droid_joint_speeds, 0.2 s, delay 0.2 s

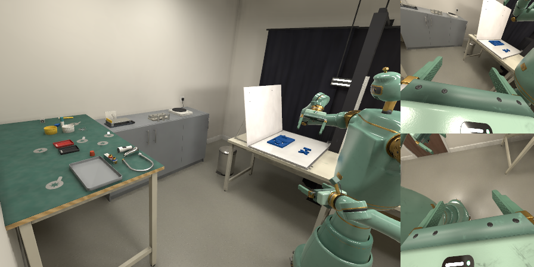R joints 67 47 -32 143 -125 113 -15, 330 -116 318, 26 56 -79, 91 -42 1, 110. L joints -8 37 20 114 -95 91 -91, 377 271 163, 35 -91 -23, -93 -36 5, 110. Torso joints 384. Base. Camera 745 1145 663, 18 -92 -35, -97 -22 8

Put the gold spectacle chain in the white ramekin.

[-0.01, 0.01, 0.01, 0.00, 0.01, 0.00, 0.00, 0.00, 0.00, 0.00, 0.00, 0.01, 0.00, 0.00, 0.01, 0.00, 0.000, 0.128, -0.062, 0.07]
